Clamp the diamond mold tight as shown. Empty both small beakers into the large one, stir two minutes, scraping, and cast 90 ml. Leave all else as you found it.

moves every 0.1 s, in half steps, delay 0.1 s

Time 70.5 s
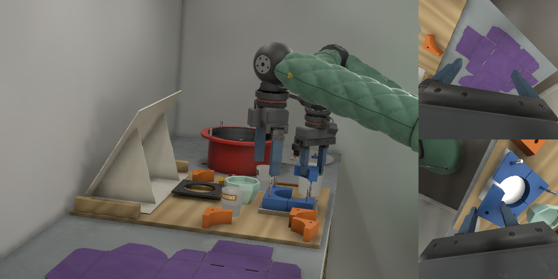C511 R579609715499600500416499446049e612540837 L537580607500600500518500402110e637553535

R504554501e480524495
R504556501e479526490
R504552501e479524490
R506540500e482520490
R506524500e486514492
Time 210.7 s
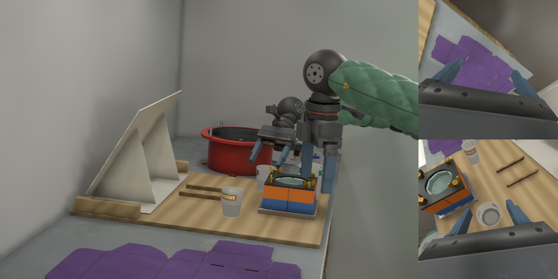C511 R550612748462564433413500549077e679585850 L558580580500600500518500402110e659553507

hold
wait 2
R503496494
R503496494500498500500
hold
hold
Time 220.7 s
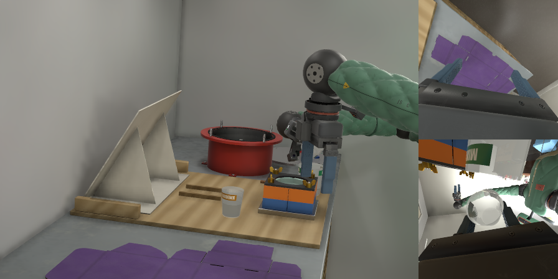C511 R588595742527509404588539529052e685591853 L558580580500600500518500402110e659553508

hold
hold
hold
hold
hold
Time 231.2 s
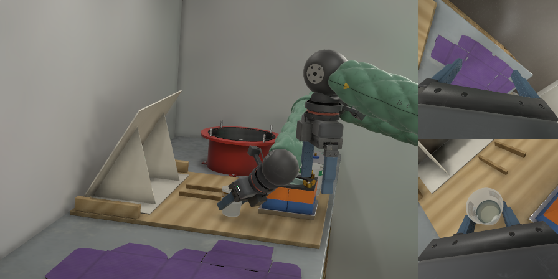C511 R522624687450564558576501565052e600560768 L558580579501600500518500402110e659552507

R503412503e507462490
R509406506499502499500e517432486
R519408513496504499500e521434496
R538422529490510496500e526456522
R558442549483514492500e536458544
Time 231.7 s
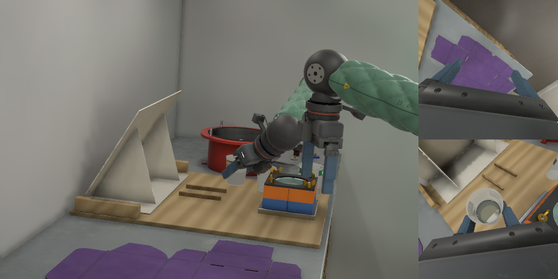C511 R524603688451566557577501564052e605546769 L559580579500600500518500402110e659552507

R577470564479518487500e542474566
R590490571476520488500e540502582
R594506575474520486500e542522592
R595508577474522486500e553504589
R594508573474522486500e557502584
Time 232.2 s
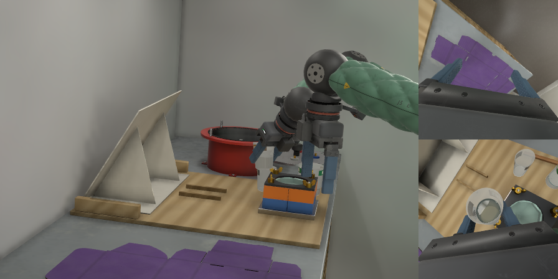C511 R545599705467581549586505551052e617541789 L559580580500600500518500402110e659552507

R594504570474522486500e556522589
R594506570474522486500e557540593
R594506573474522486500e563546593
R594508573474522486500e569552593
R593506571474520486500e572556587
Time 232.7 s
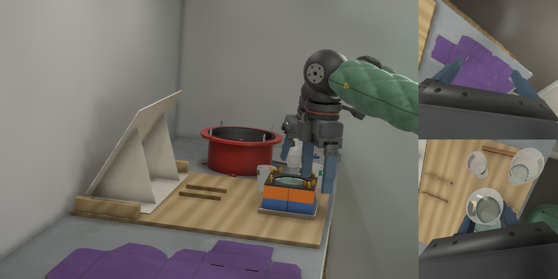C511 R569601723484593533595505532052e635546814 L559580580500600500518500402110e659552508

R585506564476518488500e571554579
R574508553480516489500
R553518535486512492500
R531524520491508494500
R514516508
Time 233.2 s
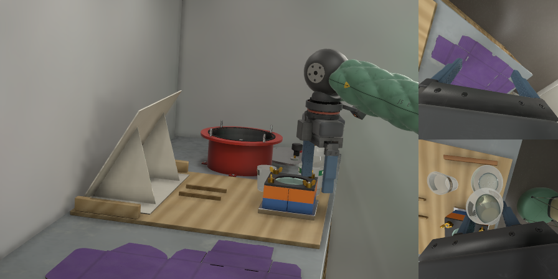C511 R586604737496598518598501519052e653560834 L559579580500600500519500402110e659552507

R504504501
hold
hold
hold
hold
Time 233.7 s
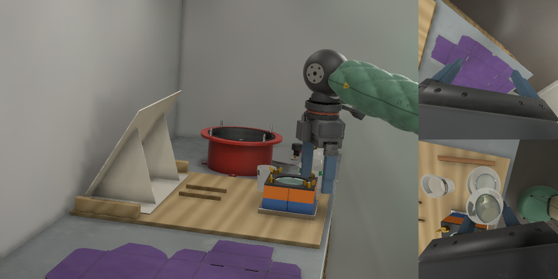C511 R587606737497598517598500518052e655562835 L559580580500600500518500402110e659552508

R503496497
R504494496
hold
hold
hold
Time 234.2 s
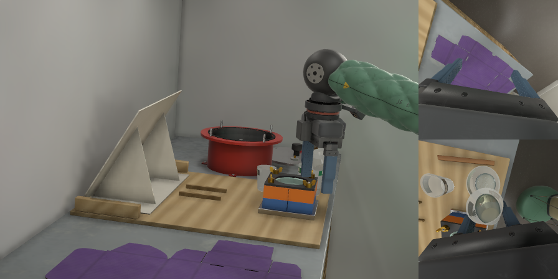C511 R587606737497598517598500518052e655562835 L559580580500600500518500402110e659552508

R501498499493500499500
R501498496483500497500
R501498496476500496500
R503498494473500496500
R503500494472500495500
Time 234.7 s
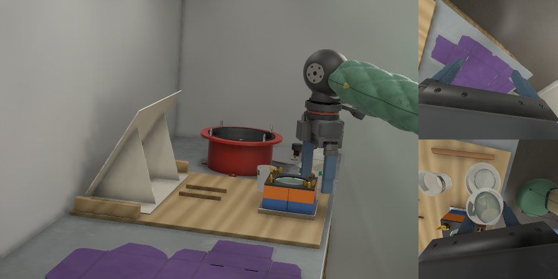C511 R587606737499600505598500518052e657565837 L559580580500600500518500402110e659552508

R503500494470500496500
R503498494470500496500
R503496494472500495500
R501496496472500495500
R503494497472500495500
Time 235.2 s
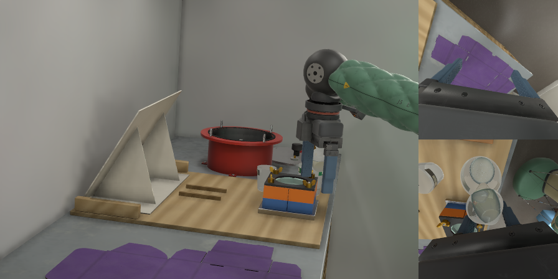C511 R587607736504598479598500518052e664572843 L559580580500600500518500402110e659552508

R504490499470500496500
R504488499472500495500
R501488499470500493500
R501486499470500493500
R501486501469500495500
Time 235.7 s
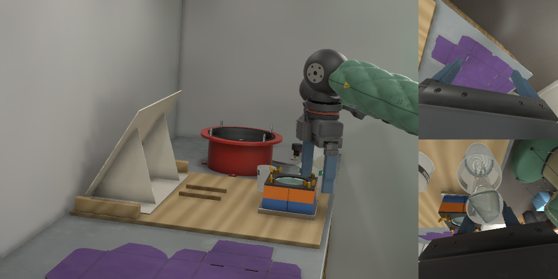C511 R587605735508589455598500518052e671578847 L559580580500600500518500402110e659553508

R501484501467500496500
R501482501465500493500
R503482503463500492500
R501482504462500493500
R501482507462500493500
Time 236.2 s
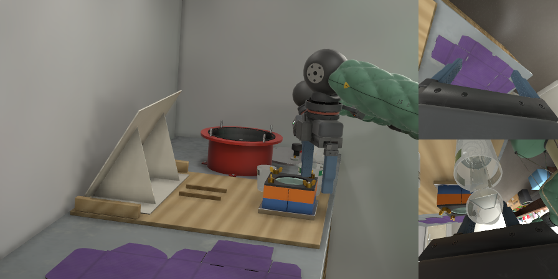C511 R587602736513571430598500518052e678584850 L559580580500600500518500402110e659553508

R501482507462500493500
R500482508462500493500
R499484510462500493500
R500484511462500493500
R502484510462500493500
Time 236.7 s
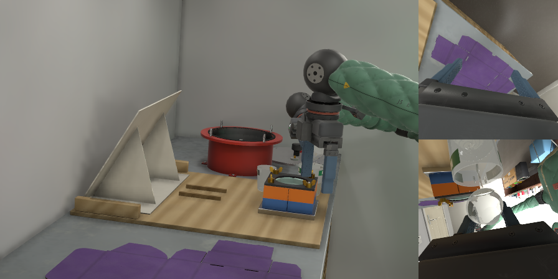C511 R586598739516542411598500518052e685589852 L559580580500600500518500402110e659553507

R500486508465500493500
R500488508472500495500
R500490506479500496500
hold
hold
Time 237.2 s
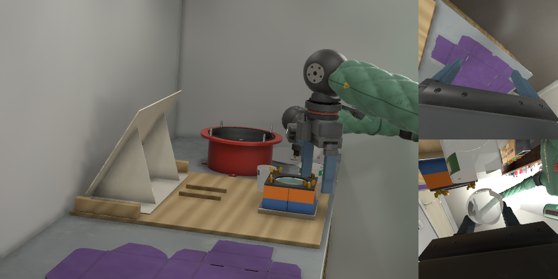C511 R586596741518518403598500518052e688592853 L559580580500600500518500402110e659553507

hold
hold
hold
hold
R503496500
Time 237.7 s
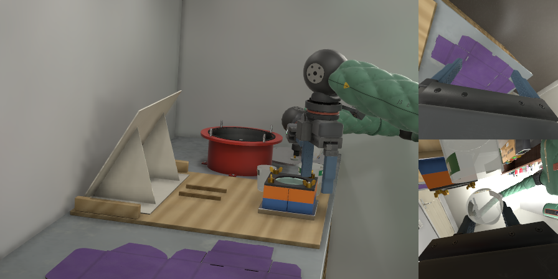C511 R586596741518518403598500518052e688592853 L559580580500600500518500402110e659553507

hold
hold
hold
hold
hold
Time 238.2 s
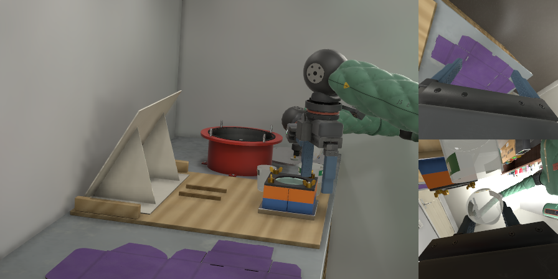C511 R586596742518518403598500518052e688592853 L559580580500600500518500402110e659553507

hold
hold
hold
hold
hold
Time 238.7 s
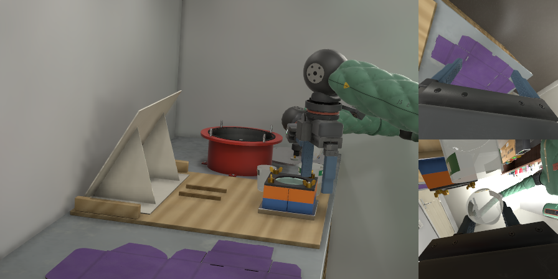C511 R586596742518518403598500518052e688592853 L559580580500600500518500402110e659553507

hold
hold
hold
hold
hold
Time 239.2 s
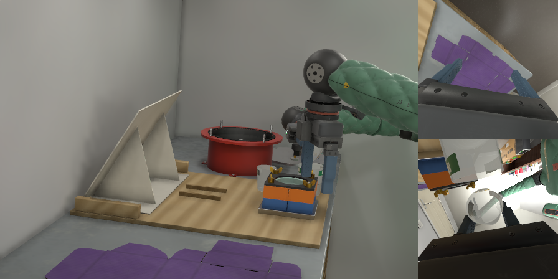C511 R586596742518518403598500518052e688592853 L559580580500600500518500402110e659553507

hold
hold
hold
hold
hold
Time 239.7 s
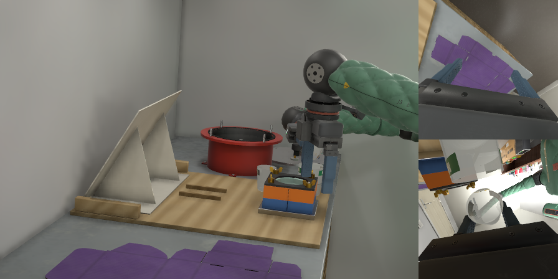C511 R586596742518518403598500518052e688592853 L559580580500600500518500402110e659553507

hold
hold
hold
hold
hold
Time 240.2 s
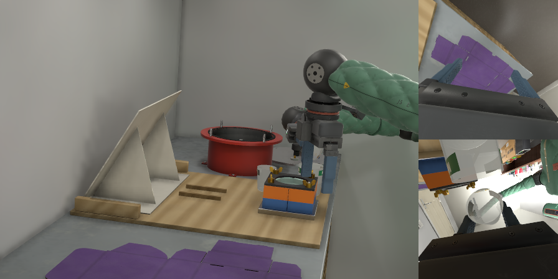C511 R586596742518518403598500518052e688592853 L559580580500600500518500402110e659553507

hold
hold
R503498497
R503500494508500500500
R504502490518500504500
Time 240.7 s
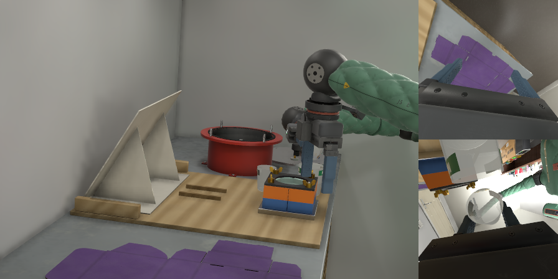C511 R586596741518518403598500518052e688592853 L559580580500600500518500402110e659553507

R506506486533500507500
R507510484544500509500
R507514482555500509500
R505518483562500511500e453466482
R504522482568500513500e445458479
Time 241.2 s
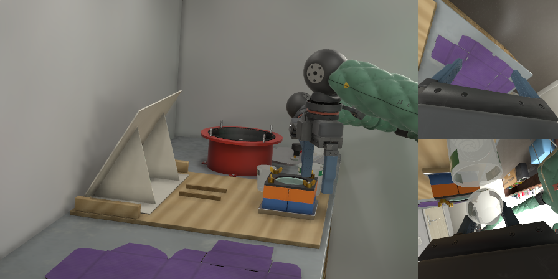C511 R587599738516551416598499518052e685590852 L559580580500600500518500402110e659553507

R504522487569500515500e440452475
R504522490569500515500e436450471
R504518493569500512500
R504514496568500513500
R503510500567500512500
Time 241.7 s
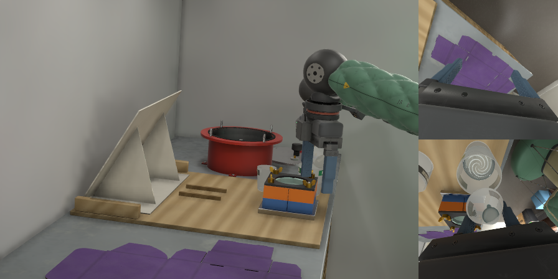C511 R587606735507592461598500518052e672578847 L559580580500600500518500402110e659553508

R500502503564500512500
R496496501561498512500e427436448
R479490487560494514500
R457486469552490515500
R434486450541486515500e400430408
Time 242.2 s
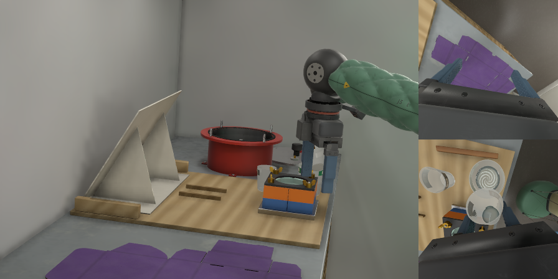C511 R584606735496599514598501520052e655563836 L559579580500600500518500402110e659552508

R417486436531480514500e403436402
R413484429527478512500e407444398
R410484426526478514500e411448391
R409482424526480514500
R409482424526478514500
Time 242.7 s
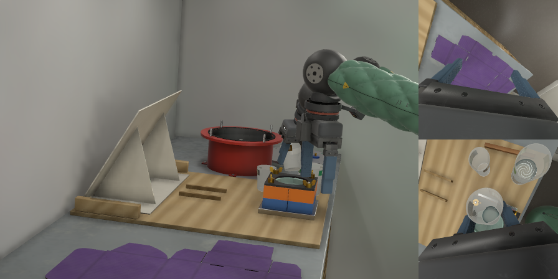C511 R562603718481590538593504537052e633547812 L558580580501600500518500402110e659552508

R409484424526478514500
R409484427526478514500e435472386
R409484427526478514500e442474387
R412484427526478514500e447480386
R416496431523480514500e449494392
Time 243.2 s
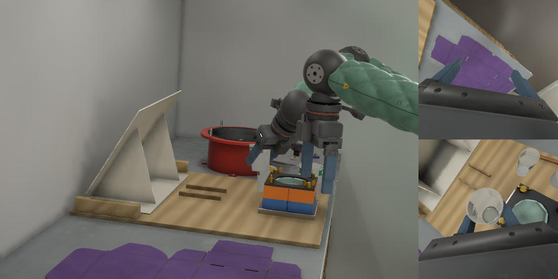C511 R538599699463576553584503555052e616537785 L559580579500600500518500402110e659552508

R422512437521482513500e451506399
R442540454517486508500e457522421
R463562469511490506500e463534444
R483578489e469544466
R493580499e473546479
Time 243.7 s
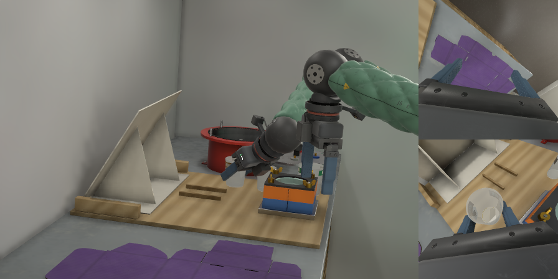C511 R523608686450564559576500565052e607538764 L559580579500600500518500402110e659552508

R500578503499498501500e476546485
R503568503
R504550501
R501530501
R501512501
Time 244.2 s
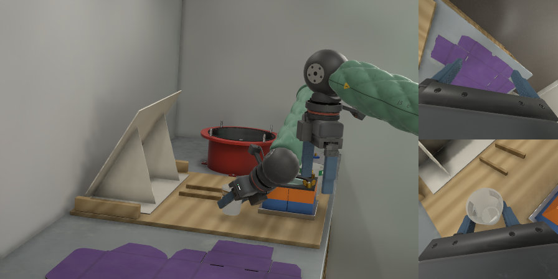C511 R522625686449564558576501565052e603546762 L559580579500600500518500402110e659552507

hold
hold
hold
hold
R501496504
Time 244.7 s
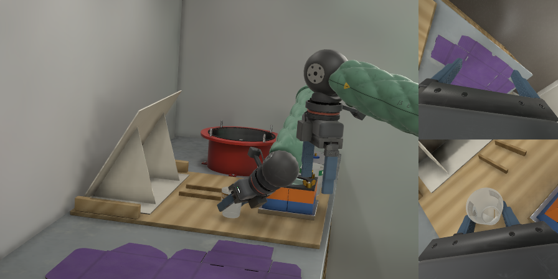C511 R522627686449564558576501565051e602547762 L559580579500600500518500402110e659552507

hold
hold
hold
R501498501500500500525 L506500517500510497500
R501494501 L510502535501522493500
